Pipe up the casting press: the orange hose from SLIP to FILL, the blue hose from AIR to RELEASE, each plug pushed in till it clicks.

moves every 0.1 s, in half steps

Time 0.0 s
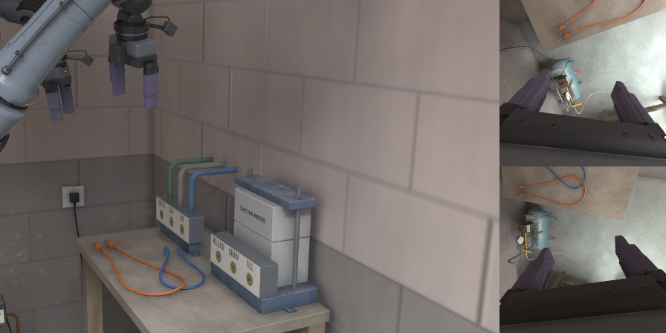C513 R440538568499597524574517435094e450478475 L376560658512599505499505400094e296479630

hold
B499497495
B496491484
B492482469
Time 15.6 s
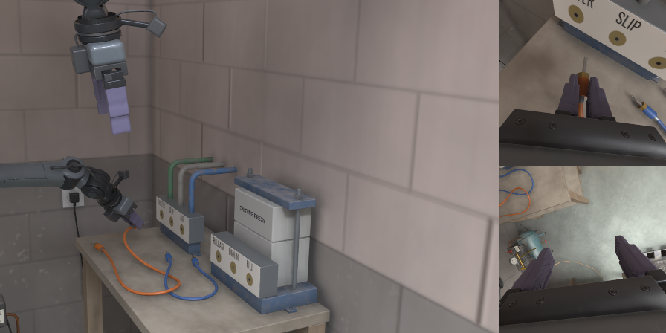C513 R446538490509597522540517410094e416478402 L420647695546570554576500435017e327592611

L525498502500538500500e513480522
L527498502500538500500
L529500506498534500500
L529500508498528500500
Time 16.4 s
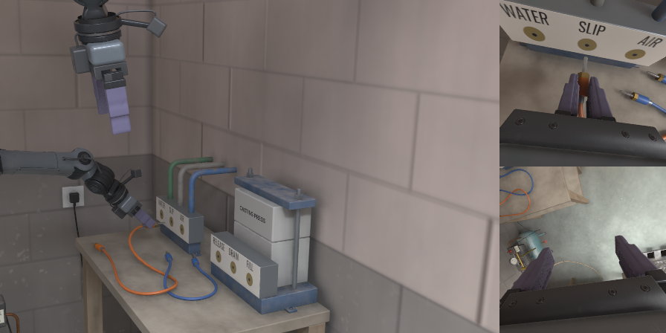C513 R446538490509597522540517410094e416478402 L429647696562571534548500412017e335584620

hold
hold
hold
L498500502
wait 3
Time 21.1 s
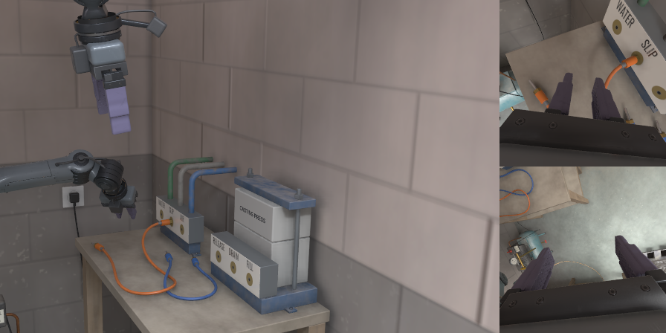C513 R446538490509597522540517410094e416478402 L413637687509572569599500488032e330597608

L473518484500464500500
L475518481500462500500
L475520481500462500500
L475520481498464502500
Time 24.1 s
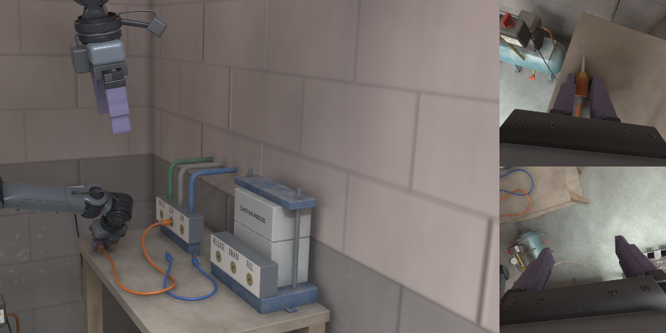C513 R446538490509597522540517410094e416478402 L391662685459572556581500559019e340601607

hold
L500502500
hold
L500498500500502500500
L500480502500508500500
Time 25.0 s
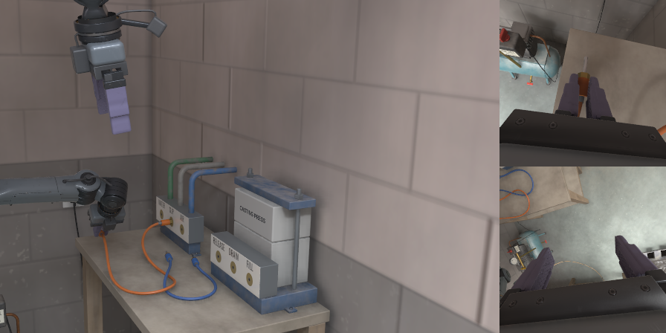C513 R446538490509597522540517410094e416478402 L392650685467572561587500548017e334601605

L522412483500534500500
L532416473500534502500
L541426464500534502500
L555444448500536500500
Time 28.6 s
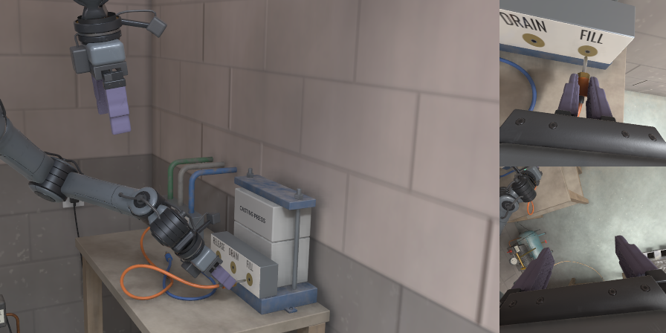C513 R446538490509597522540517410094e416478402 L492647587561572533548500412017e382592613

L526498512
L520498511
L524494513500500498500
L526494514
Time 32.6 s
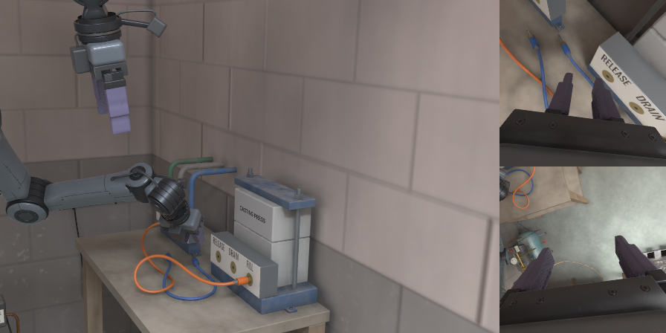C513 R446538490509597522540517410094e416478402 L468635627524571566594499466032e369604605

L455514567500462500500
L455520567502462500500
L456526569502462500500
L455534567502462500500
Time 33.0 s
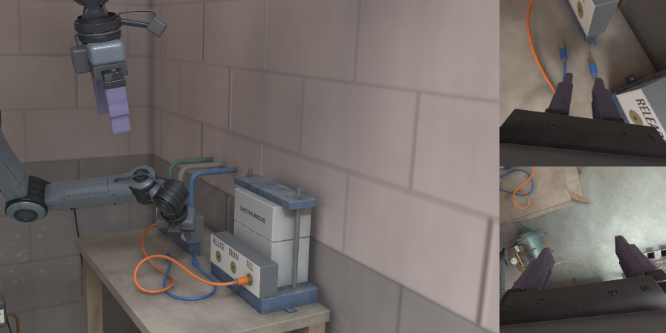C513 R446538490509597522540517410094e416478402 L456639644502571570600499498032e368603606

L457540563500466500500
L463538552500472500500
L473530536500478500500
L488516518
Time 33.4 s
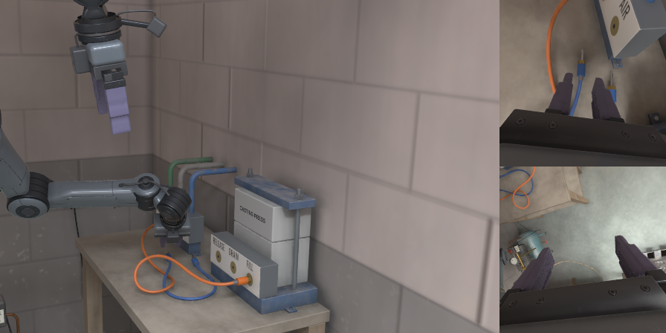C513 R446538490509597522540517410094e416478402 L448647656486571569598499521032e369602608

hold
hold
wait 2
L496518517
L493536533
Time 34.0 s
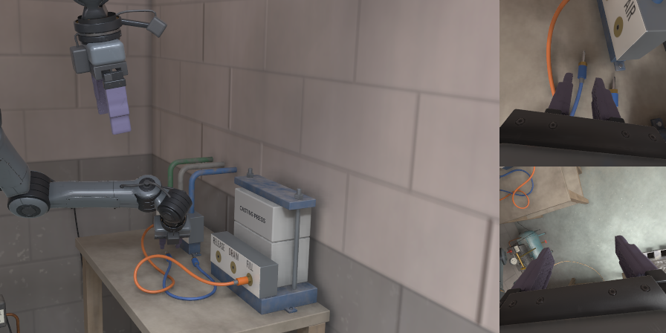C513 R446538490509597522540517410094e416478402 L448650658485571569598500521032e369601609

L494538539
L497534533500500500500
L497530523
L496526517
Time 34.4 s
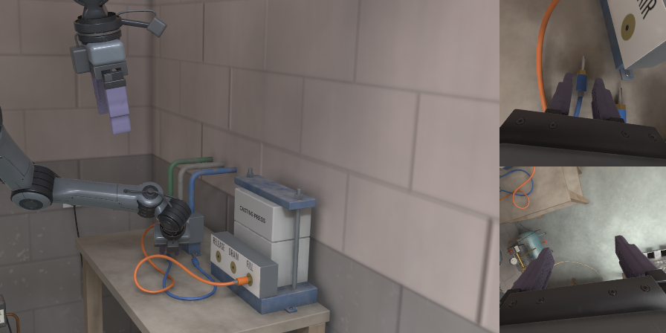C513 R446538490509597522540517410094e416478402 L447657665485571569598500521032e370597612

L496524515
L498520512
L499512506
hold
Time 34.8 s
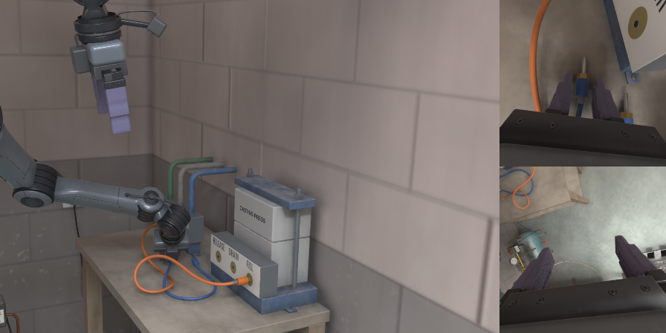C513 R446538490509597522540517410094e416478402 L446662668485571569598500521032e371596613

hold
hold
L500500500500500500468
hold
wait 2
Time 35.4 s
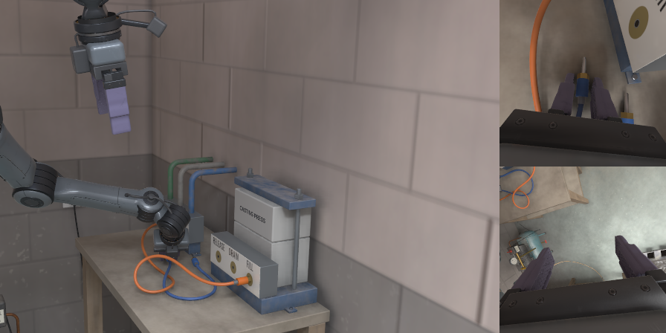C513 R446538490509597522540517410094e416478402 L446662668485571569598500521020e371596613

hold
hold
L500488502500504500500
L497468507500510500500
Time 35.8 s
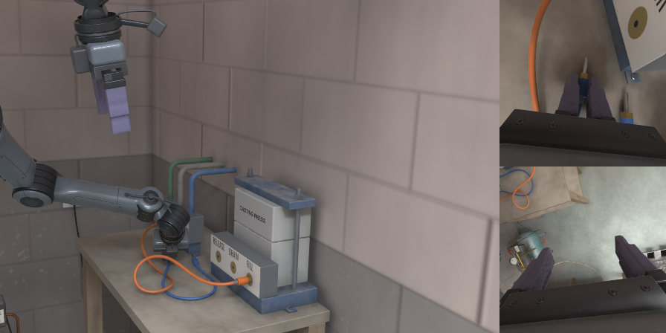C513 R446538490509597522540517410094e416478402 L446661668486571569598500520017e370596613

L492452511500518500500
L488448516500528500500
L488454516500534502500
L488468514500536502500e441470525
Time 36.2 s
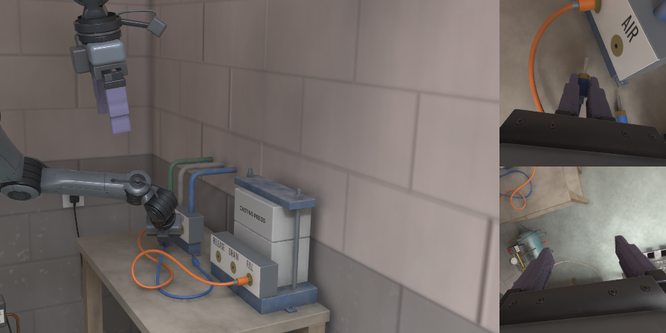C513 R446538490509597522540517410094e416478402 L444651670498571570600500504017e360592618

L490480512500536500500e441462527
L489488510500536498500e446448532
L491490509500538500500e451438535
L491494507500538500500
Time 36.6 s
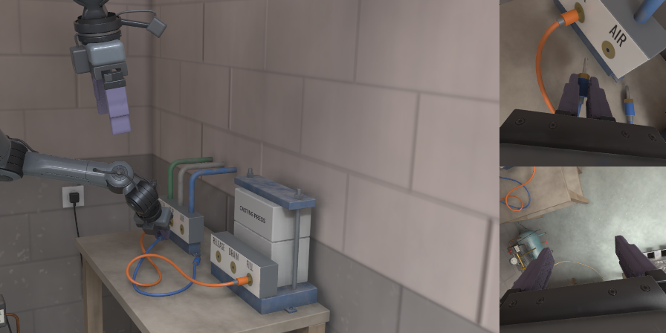C513 R446538490509597523540517410094e416478402 L442647673519571568596500472017e348582624

L491498507500536500500
L491500505500538500500
L493500505500538500500
L493498505500538500500
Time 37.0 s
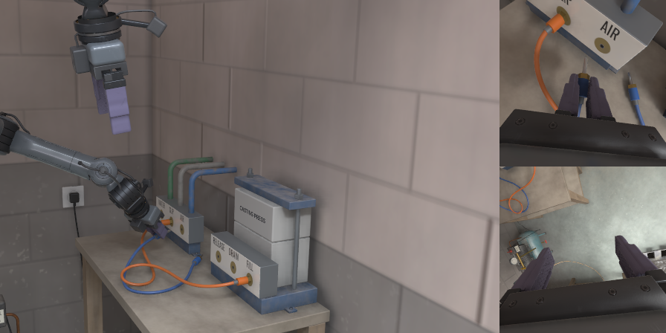C513 R446538490509597523540517410094e416478402 L440647674538571560584500446017e340567630

L493498507500536500500e465482497
L493500507500536500500e462506487
L495502509500538498500e465516485
L497500510500538498500e474518486
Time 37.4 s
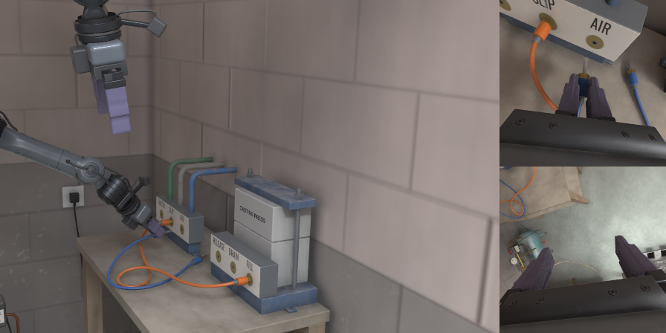C513 R446538490509597522540517410094e416478402 L438647676553571546565500424017e333566628

L502498512500534500500e489514492
L508500511500526500500
L507500509500518500500
L503498506
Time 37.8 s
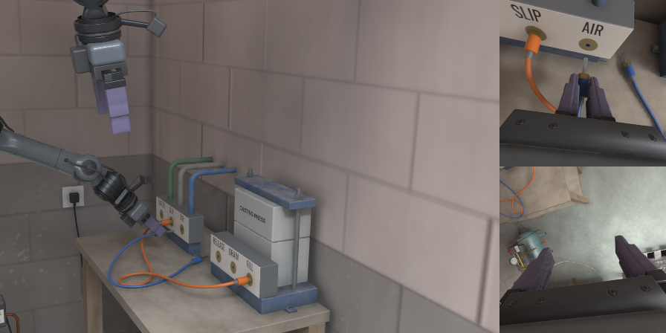C513 R446538490509597522540517410094e416478402 L440647678562571534548500412017e332567628

L500500502
hold
hold
hold
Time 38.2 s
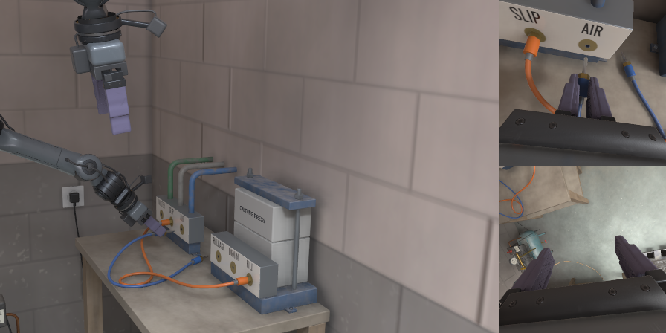C513 R446538490509597522540517410094e416477402 L440647678562571534548500412017e333566628

L513500508
L527500516498502502500
L531498518
L524498515
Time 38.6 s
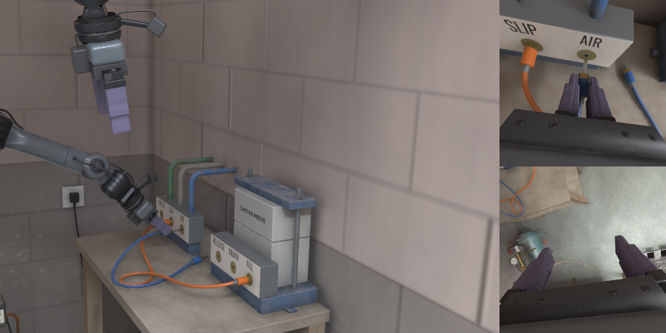C513 R446538490509597522540517410094e416477402 L444646681562572533547500412017e338565630

L522498511
L522496511
L524494515502498498500
L531492518
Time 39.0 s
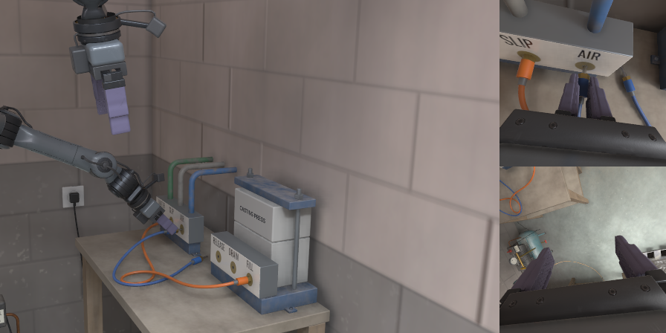C513 R446538490509597522540517410094e416477402 L448646683561572533547500412017e344564631

L531492518
L535490521501500496500
L529490518
L518490512
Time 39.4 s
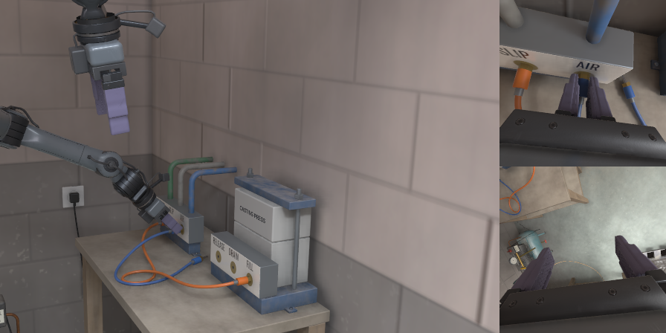C513 R445538490509597522540517410094e416477402 L451646684561572532547499412017e348564632

L507494507504498497500
L498498500
L496500499502500498500
hold
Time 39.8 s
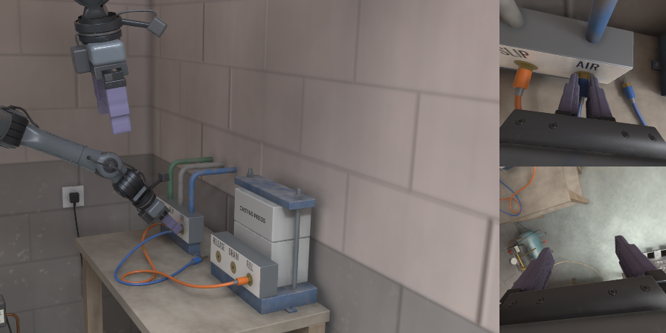C513 R446538490509597522540517410094e416478402 L451647684561572533547500412016e347564632

hold
L498498498500500500515
hold
hold
hold
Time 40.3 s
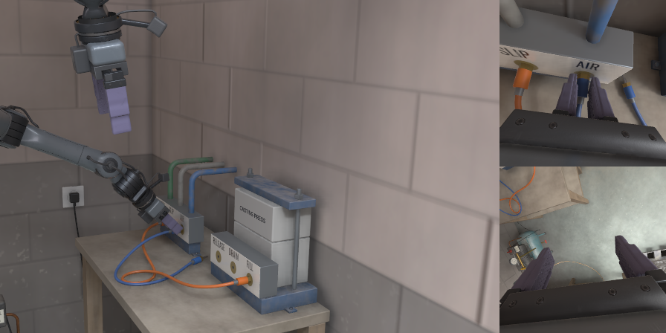C513 R446538490509597522540517410094e416477402 L451646684561572533547500412020e346564632

hold
L500502500
L500500500
L491488495
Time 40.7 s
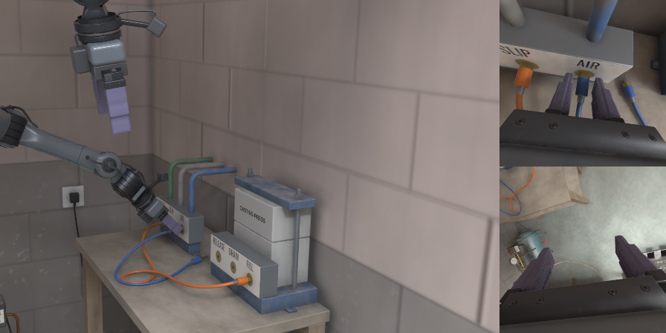C513 R446538490509597522540517410094e416477402 L450646684561572533547500412031e346564632

L480474487
L473462478500498500500
L473456470500494500500
L497464454500486500500
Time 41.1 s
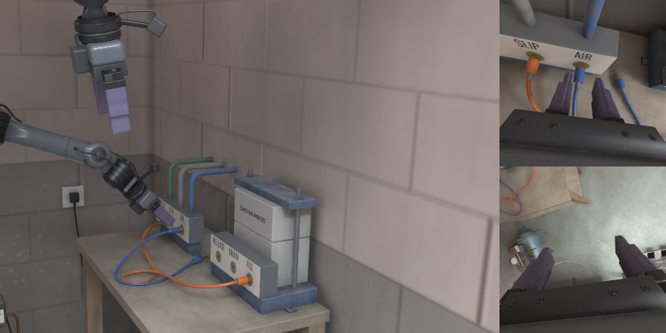C513 R446538490509597523540517410094e416478402 L445637678560572535551500414031e336563630

L526480440500478498500
L544498431502474498500
L547516433502472500500
L540528444500476500500
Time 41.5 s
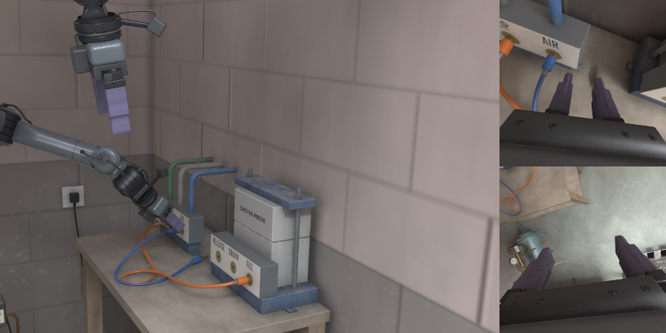C513 R446538490509597522540517410094e416477402 L454639664553571547566500425031e342563631

L530534457500480498500e551516503
L525538464502482498500e528562484
L523540462500486500500
L521532467500490500500
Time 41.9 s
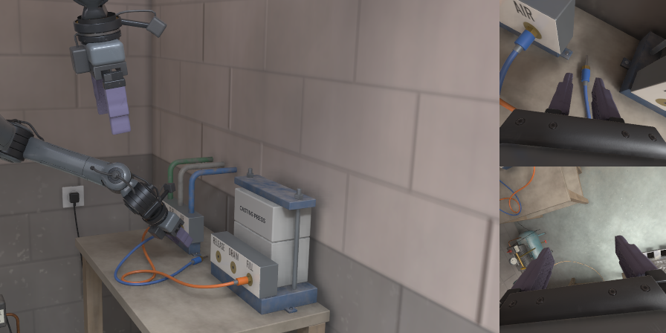C513 R446538490509597522540517410094e416478402 L459646656547570553575500433031e351572629

L512516484
hold
hold
hold
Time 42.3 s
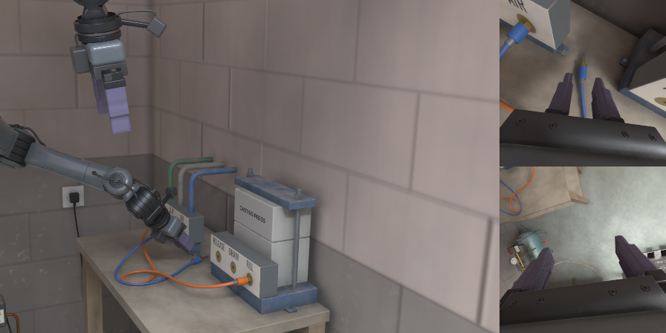C513 R446538490509597522540517410094e416478402 L460648654546570554576500435031e352576628

L514516512
L524534527
L526540528
L522536523
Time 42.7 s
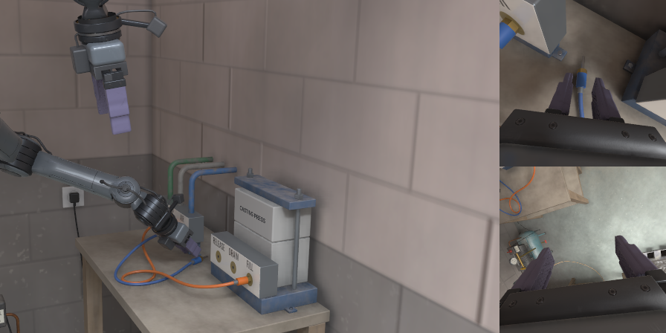C513 R446538490509597522540517410094e416478402 L465655659546570554576500435031e356581626

L515530518
L512524512
L510524511
L507522509
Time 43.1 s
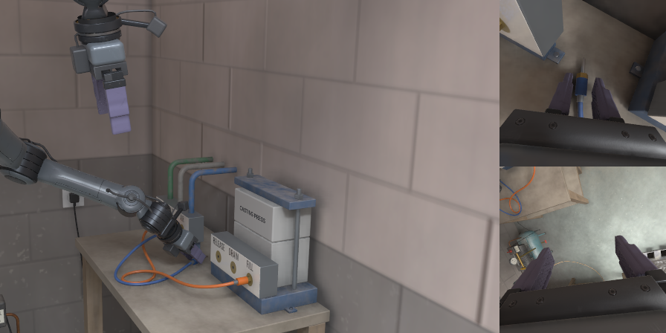C513 R446538490509597522540517410094e416478402 L468660662546570554576500435031e360585623

L505512505
hold
hold
hold
L500500500500498500469
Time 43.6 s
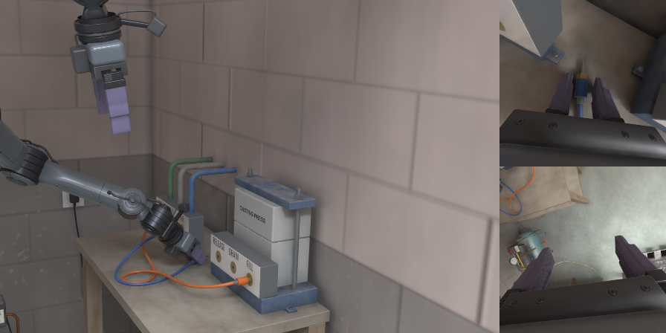C513 R446538490509597522540517410094e416478402 L468661663547570554576500435031e361586622

hold
hold
hold
hold
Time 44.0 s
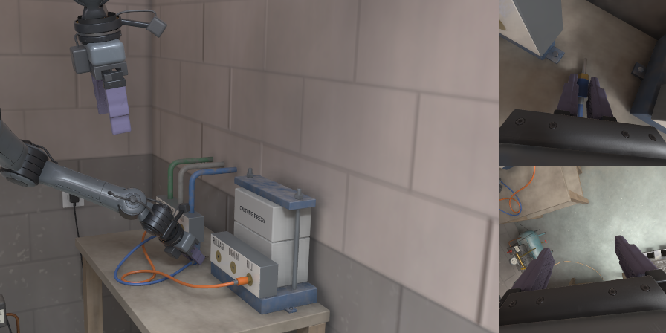C513 R446538490509597522540517410094e416478402 L468661663546570555577500436018e361586622

hold
L497492492500502500500
L491478479
L487462466500502500500
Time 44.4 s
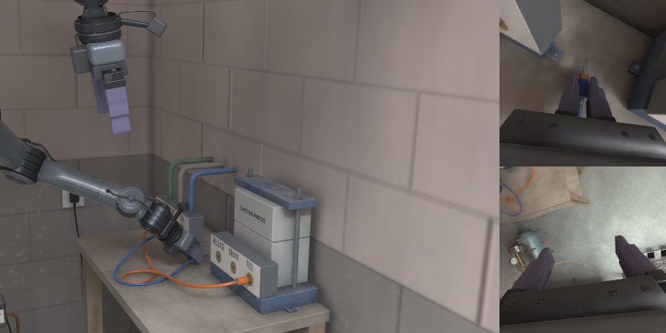C513 R446538490509597522540517410094e416478402 L467659661547570554576500435017e360584623

L483452454500504500500
L481450442500508500500
L484458432498512500500e472470514
L486470421498518500500e475474512
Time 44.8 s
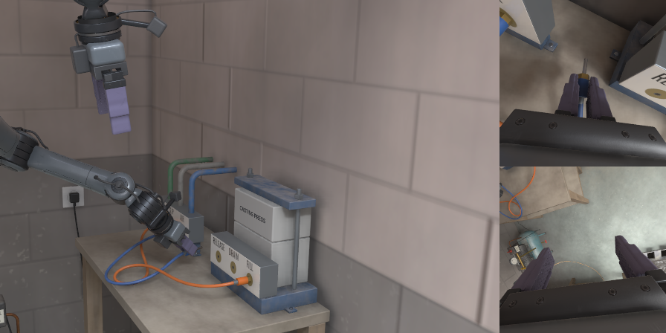C513 R446538490509597523540517410094e416478402 L463649648550570551572500431017e353577627

L489482409500524502500
L496490404500530500500
L510498406500532500500
L524502426500528500500
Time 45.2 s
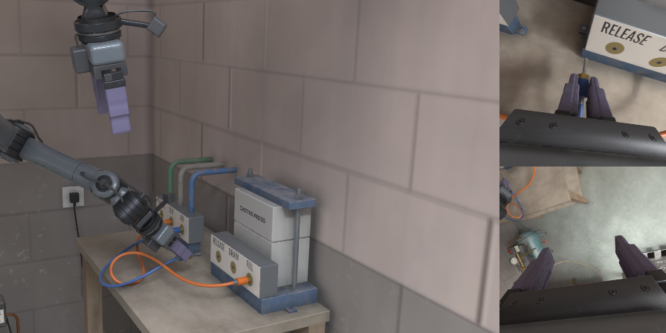C513 R446538490509597522540517410094e416478402 L463646628559570540556500417017e351572629

L535500461500518500500
L531498487498510500500
L516498498
L504500501
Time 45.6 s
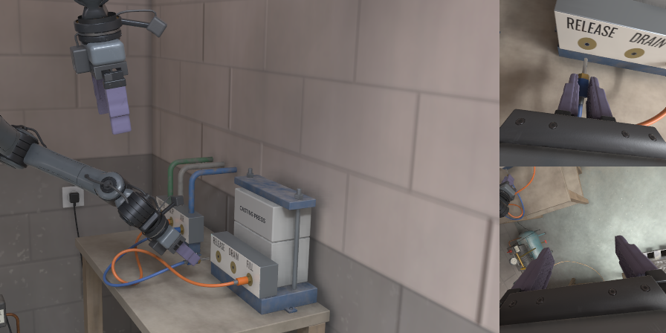C513 R446538490509597522540517410094e416478402 L469646622563570534548500412017e354576628

hold
L500500500
hold
L509500507
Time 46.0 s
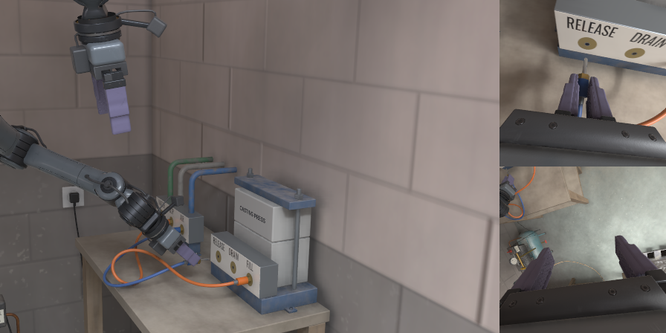C513 R446538490509597522540517410094e416478402 L469646623562570534548500412017e354576628

L527500516502500500500
L535500519
L531500516
L524498515
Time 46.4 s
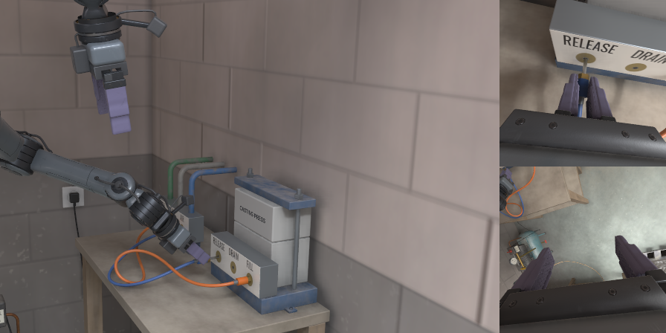C513 R446538490509597522540517410094e416478402 L475647626563570534548500412017e357580626

L522494515
L526494514502500498500
L529492516
L531490518501500496500
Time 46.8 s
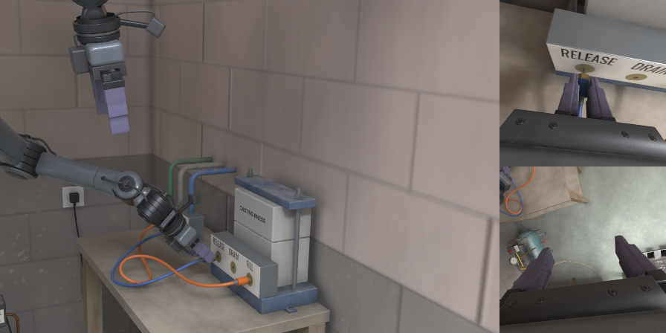C513 R445538490509597522540517410094e416478402 L478646628562571534548501412017e360582625

L535490519
L537490521
hold
L515492508
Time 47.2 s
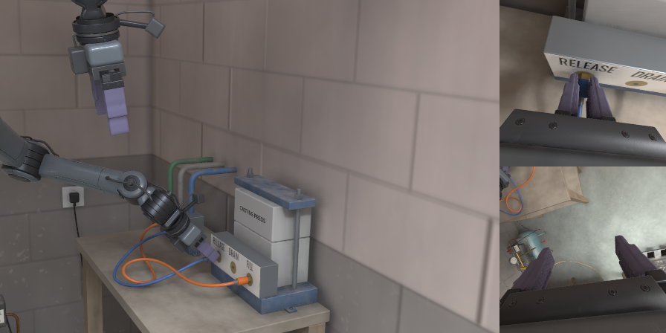C513 R445538490509597522540517410094e416478402 L481646629562571534547501412017e363583624

L503498504501498496500
L498500498
L498500498500500498500
hold
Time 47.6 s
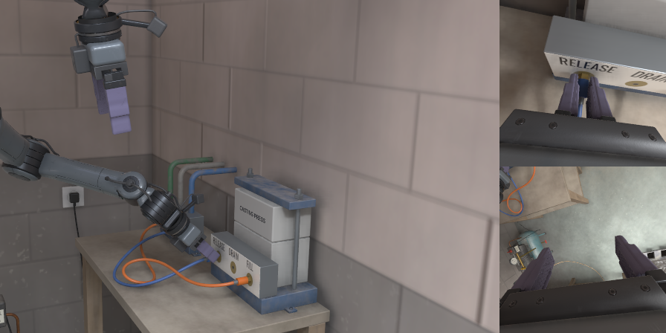C513 R446538490509597522540517410094e416478402 L481646629562570534548500412017e362583624

hold
L498500498500500498528
hold
hold
hold
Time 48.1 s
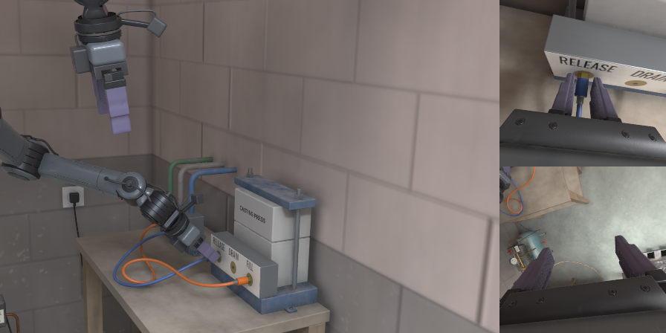C513 R446538490509597522540517410094e416478402 L480647629563570534548500412034e361583624

hold
hold
L498496498
L487482492e488492504
